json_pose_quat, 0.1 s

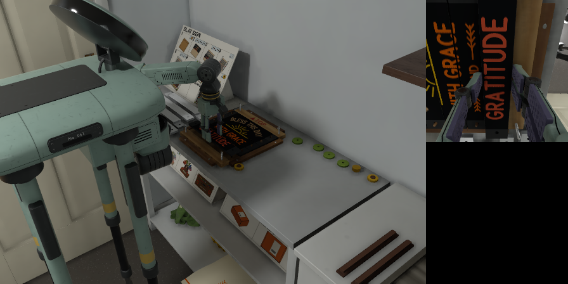R 519 81 55, 0 0 -100, -100 0 0, 44. Base. Camera -186 -972 848, 46 70 -55, 81 -58 -5
{"arm": {"position": [0.519, 0.081, 0.055], "rotation": [0.000, 0.706, -0.709, 0.001], "gripper": 0.044}, "base": [0.000, 0.000, 0.000]}

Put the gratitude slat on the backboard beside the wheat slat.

{"arm": {"position": [0.518, 0.086, 0.052], "rotation": [-0.002, 0.706, -0.708, -0.001], "gripper": 0.038}}
